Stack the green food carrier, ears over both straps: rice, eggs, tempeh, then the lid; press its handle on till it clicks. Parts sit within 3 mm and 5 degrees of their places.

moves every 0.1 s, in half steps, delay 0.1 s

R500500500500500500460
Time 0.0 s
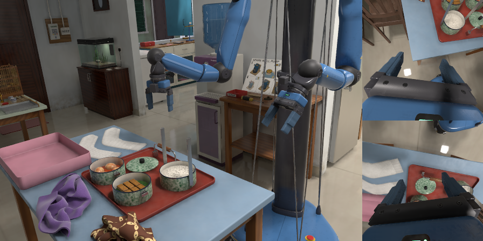C519 R471595575500600500588500452094e543562599 L573593492442576472463506593094e666566559

R493496492498504499460 L507486495
R484490478496508500460 L517466484499498502500
R480488469494518499500 L530444473498494508500
R478490465489530499460 L540428463498492512500
R475490462484542496460 L548420457498490517500
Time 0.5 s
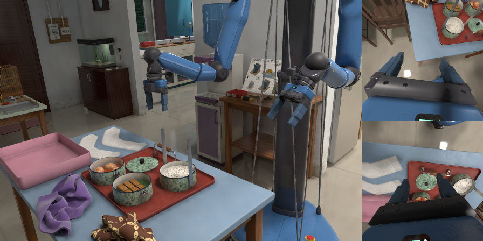C519 R468594570500600496582498443063e539561598 L578584488440574470461505592094e666566560

R473488456479552493465 L551416452497488519500
R471488453476560490500 L550420454497488519500
R471490453475564487500 L545430458497490514500
R470490454474564484500 L539446466499492511500
R472490455475564480500 L530462473
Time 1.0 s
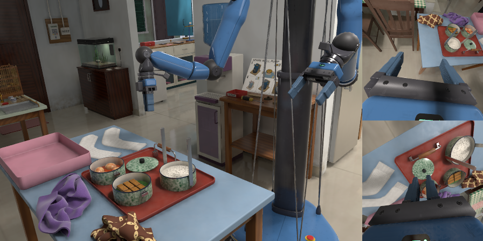C519 R459591556502596473534474410020e531557596 L592562475432562461451500587094e664566559

R473488458476564476500 L518478483499498502500
R474490459476562473500 L506492492
R474490459475562471500
R476490460475560466500
R476488460476558464500
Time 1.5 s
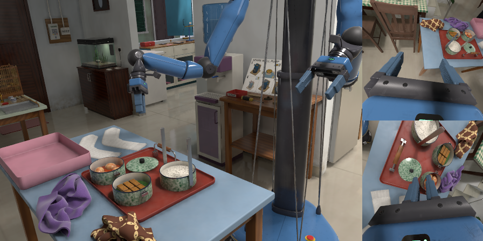C519 R452588545504588452476454415020e526555595 L595559473432562461450500587094e663566557

R474490459477556463500
R473488458476554460500
R473488458478552456500
R473488458477550454500
R472490455476548451500
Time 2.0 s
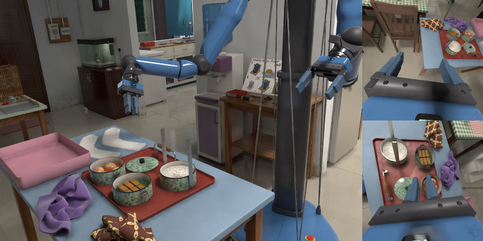C519 R444585532505571430418464457020e518550594 L595559473432562461450500587094e663566557

R471488457480542453500
R472488460481534458500
R475492462485528465500
R479494468490520472500
R482494474492514482500
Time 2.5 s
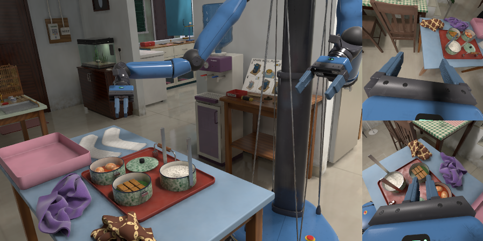C519 R437583521507557418401495489020e510543591 L595559473432562461450500587094e663566557

R484496475494508490500
R489498483498504495500
R495498493
hold
hold
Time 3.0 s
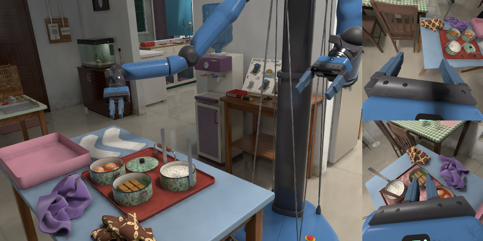C519 R434582517506555416400500493020e507540589 L595559473432562461450500587094e663566557

hold
R500502500 L502502501
R500512500e500514500 L500512500e500512500
R500524500e500528500 L500526500e498528499
R500536500e500540500 L500536500e500538500
R500546500e500540500 L500544500e501540503
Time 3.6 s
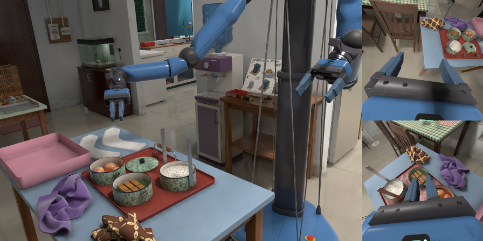C519 R434585517506555417400500493020e507543589 L595563473432562461450500587094e663569557

R500552500e498538499 L500552500e503540506
R500544500e498538499 L500546500e503540504
R500538500e500540500 L500538500e500540500
R502538501e500540500 L500538500e500540500
R502536501e500540500 L500536500e500540500
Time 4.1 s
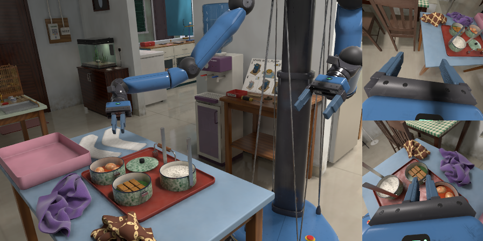C519 R434599517506555416400500493020e507556589 L595576473432562461450500587094e663582558

R500538500e500540500 L502536501e500540500
R500540500e500540500 L502538501e500540500
R500538500e500540500 L500540500e500540500
R500540500e500540500 L500540500e500540500
R500540500e500540500 L500540500e500540500
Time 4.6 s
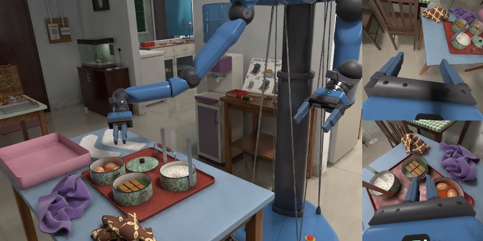C519 R434609517506555416400500493020e507565589 L595586473432562461450500587094e663591558

R500538500e500540500 L500538500e498540499
R500536500e500540500 L500538500e498540499
R500536500e502542501 L500536500e499540497
R502528501e502544501 L500528500e497540494
R502516501e502530501 L500516500e497528494
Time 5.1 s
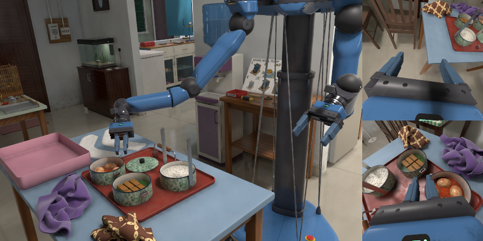C519 R434621517506555417400500493020e507579589 L595598473432562461450500587094e663605558

hold
hold
R500522500
R499542497498502499500
R499544497
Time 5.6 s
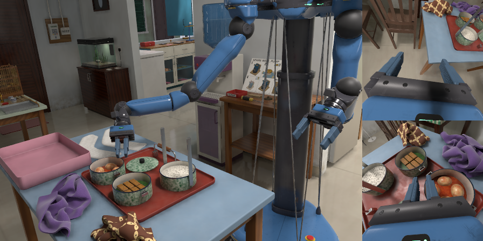C519 R434625517506554416400500493020e506579589 L595599473432561461450500587094e663606557

R500538500500502500500
R502530501
R502522501
R500510500
hold
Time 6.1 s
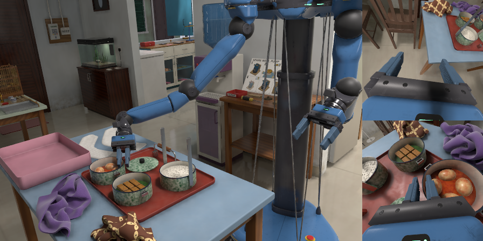C519 R434634517505554416400500494020e504578588 L595599473432562461450500587094e663606557

R500500500
hold
R500500500500500500480
hold
hold
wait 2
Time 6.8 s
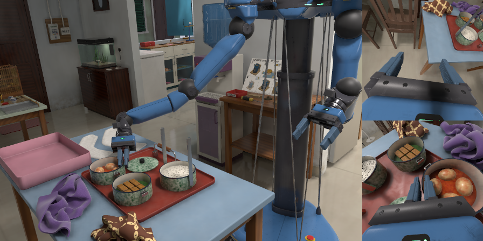C519 R434634517505554416400500494007e504577588 L595599473432562461450500587094e663606557

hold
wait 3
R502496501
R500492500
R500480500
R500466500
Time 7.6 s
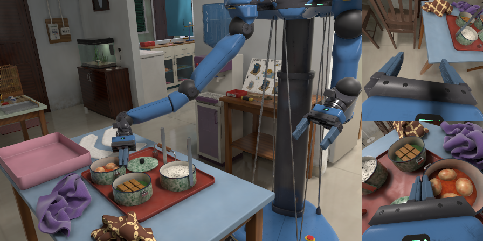C519 R434634517505554416400501494007e504578588 L595599473432562461450500587094e663606557

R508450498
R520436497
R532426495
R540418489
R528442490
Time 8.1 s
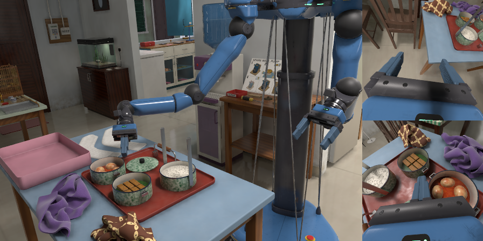C519 R438619516505554416400500494000e512585590 L595599473432562461450500587094e663606557

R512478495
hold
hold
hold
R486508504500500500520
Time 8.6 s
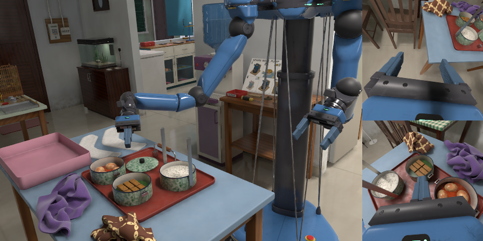C519 R442611515505554416400500494000e514587590 L595599473432562461450500587094e663606557

R471520507500502500500
R466540509
R470558509500504500500
R481562506
R494558503
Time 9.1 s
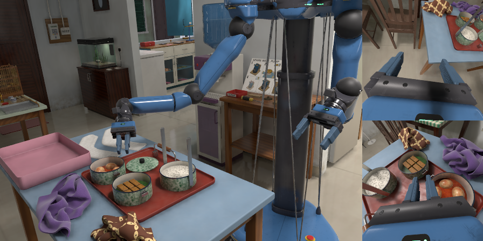C519 R435620517504554416400501496020e509583589 L595599473432562461450500587094e663606557

R499548502
R502538501
R500526500
R500520500
R500510500502500501500
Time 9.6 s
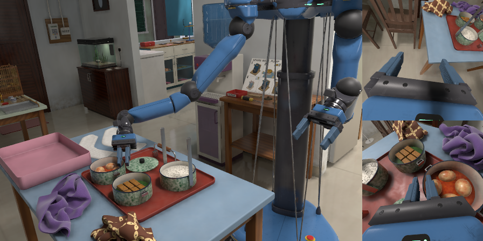C519 R434633517503554416400500496020e506579589 L595599473432562461450500587094e663606557

hold
R500500500
hold
R500500500500500500480
hold
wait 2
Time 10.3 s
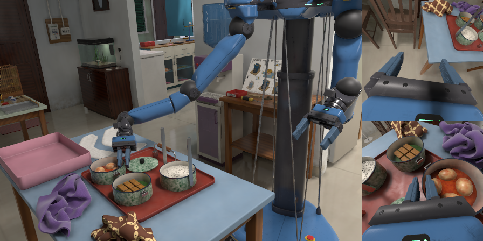C519 R434634517503555416400500496020e506579589 L595599473432562461450500587094e663606557

hold
hold
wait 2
R502498501
R502496501
R500492500
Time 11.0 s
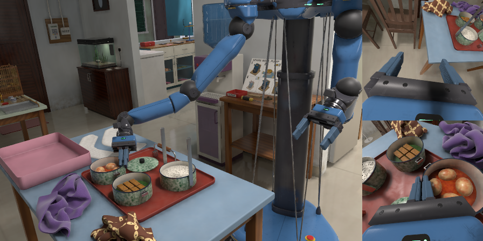C519 R435634517503555416400500496007e506580589 L595599473432562461450500587094e663606557

R500484500
R500476500
R500474500
R499474502
R499482502
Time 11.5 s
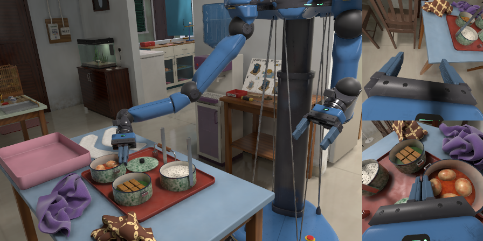C519 R435631517504555416400501496007e507580589 L594599473432562461450500587094e663606557

hold
R500496500
hold
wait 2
R502496501498500504500
R502494501
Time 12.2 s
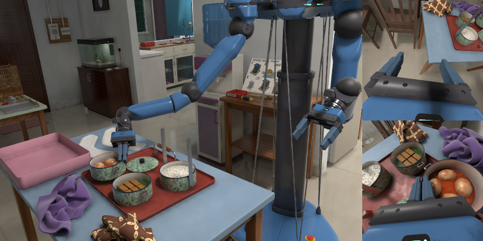C519 R434629517504555416400501496007e507581589 L595599473432562461450500587094e663606557

hold
hold
hold
R504480500
R507460499
R518442496
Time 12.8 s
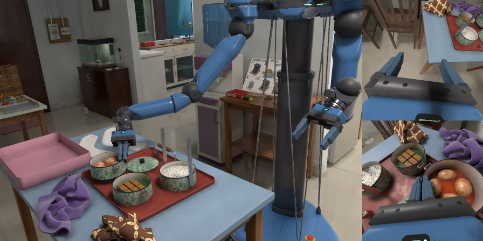C519 R435627517503554416400501496007e509582589 L594599473432562461450500587094e663606557

R530428491
R540416489500498504500
R545408488
R549406485
R549406485496498503500
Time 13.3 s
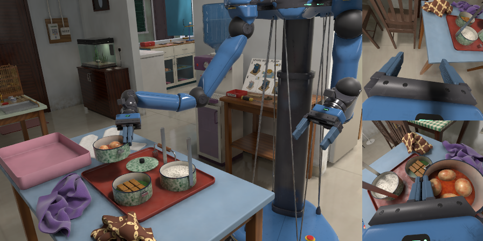C519 R443607515503555417400499496007e516588590 L595599473432562461450500587094e663606557

R550406486
R550406486498498504500
R546414486
R542426486
R534444491499498502500
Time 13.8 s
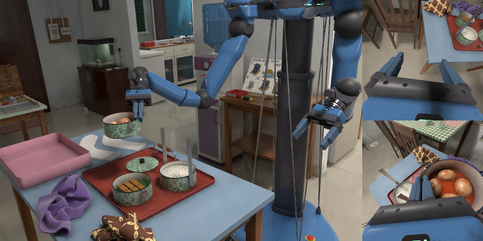C519 R458581511502554416400498496007e520589587 L595599473432562461450500587094e663606557

R526460494
R514478496
hold
hold
hold
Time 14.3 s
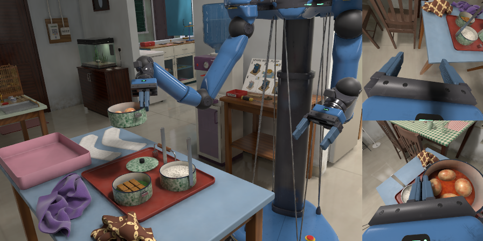C519 R462574509503554416400498495007e519589586 L595599473432562461450500587094e663606557

R525496495
R552496487498498504500
R574496481
R586496478
R594500478
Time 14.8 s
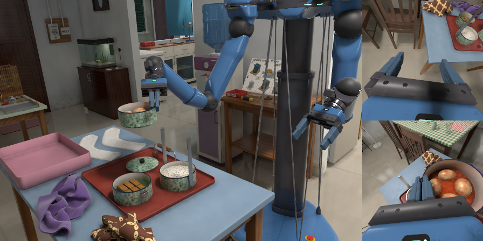C519 R474574506503554416400497494007e525593585 L594599473432562461450500587094e663606557

R595502476499498502500
R595506476
R588512479499498502500
R572524484
R552534487499498502500
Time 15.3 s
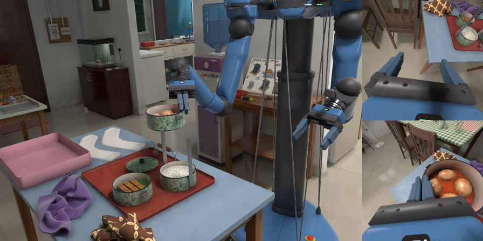C519 R499577500503554416400497494007e541599586 L595599473432562461450500587094e663606557

R528540495
R507542499
R499538502
R499530502
R499524502
